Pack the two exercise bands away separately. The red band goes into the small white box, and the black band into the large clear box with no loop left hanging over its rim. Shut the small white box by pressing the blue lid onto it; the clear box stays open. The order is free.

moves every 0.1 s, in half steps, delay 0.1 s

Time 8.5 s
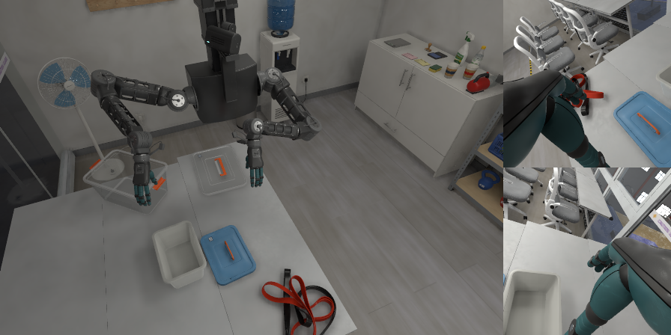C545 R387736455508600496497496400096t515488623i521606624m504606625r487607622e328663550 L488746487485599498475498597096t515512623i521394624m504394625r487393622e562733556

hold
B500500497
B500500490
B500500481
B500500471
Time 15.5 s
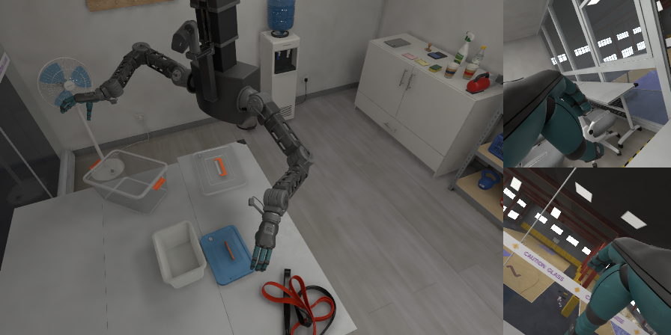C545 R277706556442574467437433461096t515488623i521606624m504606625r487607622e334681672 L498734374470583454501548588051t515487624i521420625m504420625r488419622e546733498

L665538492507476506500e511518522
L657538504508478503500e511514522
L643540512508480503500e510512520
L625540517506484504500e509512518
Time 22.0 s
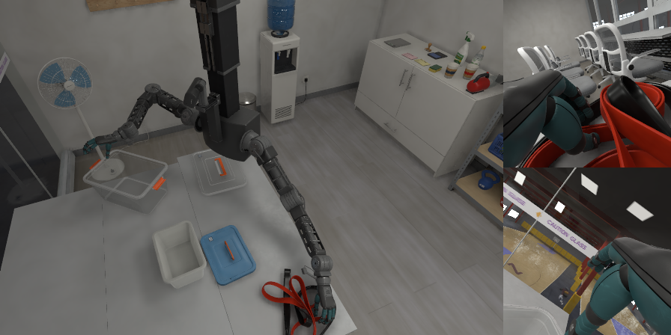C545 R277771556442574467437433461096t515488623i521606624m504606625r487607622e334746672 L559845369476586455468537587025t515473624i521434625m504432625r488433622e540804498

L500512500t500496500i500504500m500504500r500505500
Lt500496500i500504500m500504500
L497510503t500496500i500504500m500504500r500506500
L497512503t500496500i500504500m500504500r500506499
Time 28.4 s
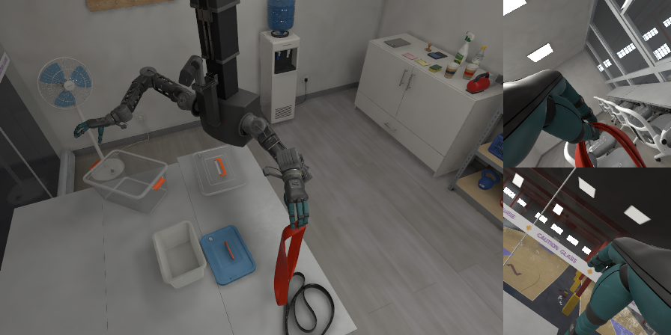C545 R277743556441574467437433461096t515488623i521606624m504606625r487607622e334718672 L522693385505575435494566575004t517466626i522446627m503448626r488445620e542745485

L408458539502522495500
L404462541502524495500
L405462542502524495500
L407464542502524495500
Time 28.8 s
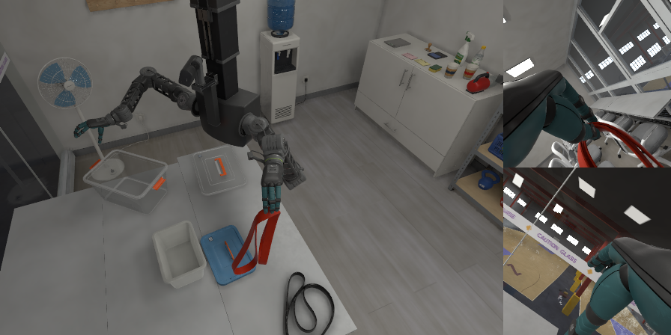C545 R277743556441574467437433462096t515488623i521606624m504606625r487607622e334718672 L502685393497576435510565576003t517466626i522446627m503448626r488445620e535741481

L407464542500524496500
L404466541500524496500
L402468541500524494500
L403472543500524494500
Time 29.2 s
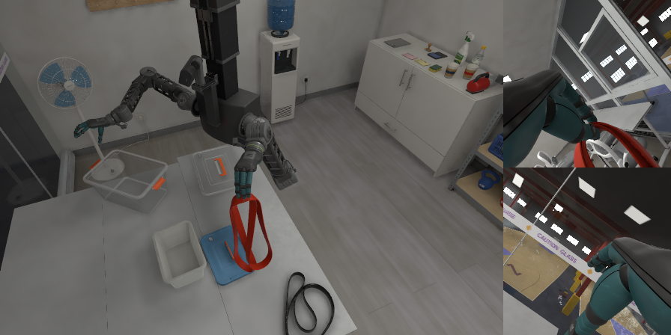C545 R277743556441574467437433461096t515488623i521606624m504606625r487607622e334718672 L482678402489577437525564573003t517466626i522446627m503448626r488445620e525737476

L403476543500526494500
L402478541502526495500
L402480541500524496500e454478493
L401484544500524494500
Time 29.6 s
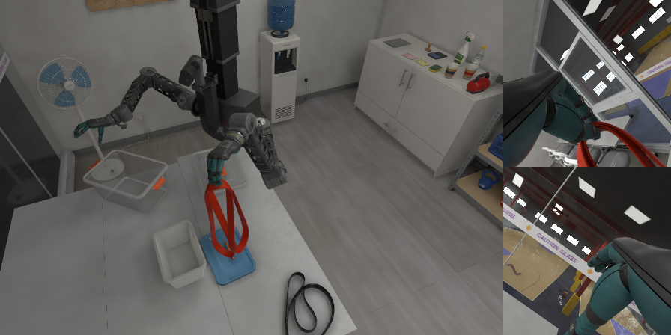C545 R277743556441574467437433461096t515488623i521606624m504606625r487607622e334718672 L460673411481577439541562567003t518466626i522446627m503449626r488445620e514733474

L401488544498524494500i497526487
L401490542498526494500m502510494
L401492542498526494500
L401494544498526494500
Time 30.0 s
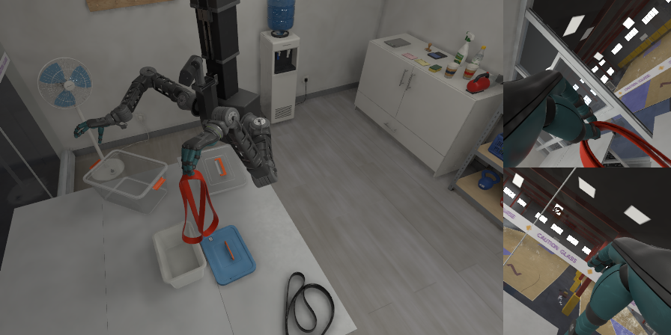C545 R277743556441574467437433461096t515488623i521606624m504606625r487607622e334718672 L439671421474577442554562557003t519465626i521446627m503449626r488445620e504730473

L407498542498524494500
L414498537499522496500
L423496533499520496500
L432498529497518497500
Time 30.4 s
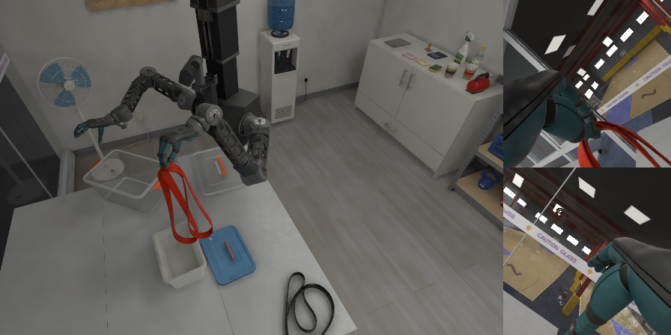C545 R277743556441574467437433461096t515488623i521606624m504606625r487607622e334718672 L419670430467577445565560546002t519465626i522445627m504449625r488445620e493727473

L441500526497514497500
L449498523499512498500
L456498520499512498500
L464498517499510498500
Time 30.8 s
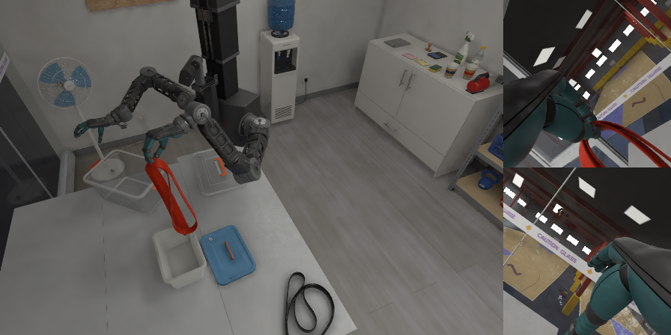C545 R277743556441574467437433461096t515488623i521606624m504606625r487607622e334718672 L407670435463577448571560538002t519465626i522445627m504449625r488445620e486726474

L474498510499508498500
L481498507
hold
hold
